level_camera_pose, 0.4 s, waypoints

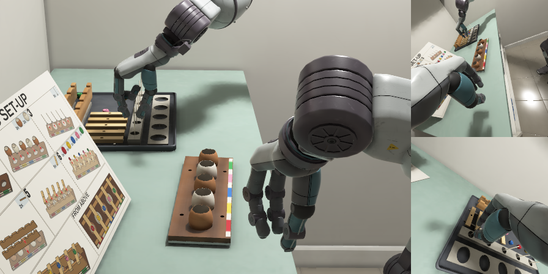R -170 475 1315, -7 100 0, -100 -7 0, 3, tips 22 42 153, 24 75 155, 9 55 93. L 110 417 678, 0 100 1, 41 0 -91, 20, tips 21 -38 153, 30 -78 155, 6 -78 154. Base. Camera 559, 1 38 92, 100 -2 0
R458619579493600500400493500003t500500500i500500500m500500500 L528604420500600501541500409020t500500500i500500500m500500500 B500500500

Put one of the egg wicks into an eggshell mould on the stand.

R458619579493600500400493500000t500507500i502490500m500499500 L528604419500600501541500409020m500500501
